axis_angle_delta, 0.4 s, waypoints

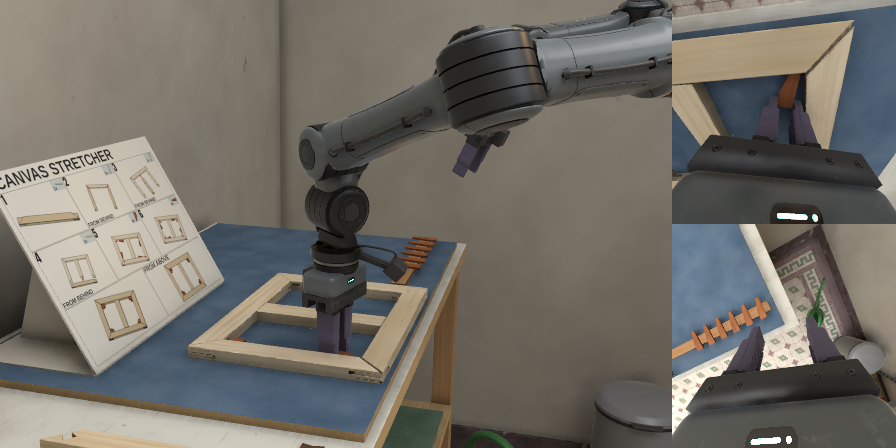R 577 -210 181, 43 3 -90, 8 -100 0, 60. L 432 472 26, 2 -1 -100, -8 100 -1, 19. Base. Camera -166 1288 460, 57 -78 -24, -81 -59 1

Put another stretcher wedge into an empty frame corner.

left gripper: 3.4
base: 0.0 0.0 0.0
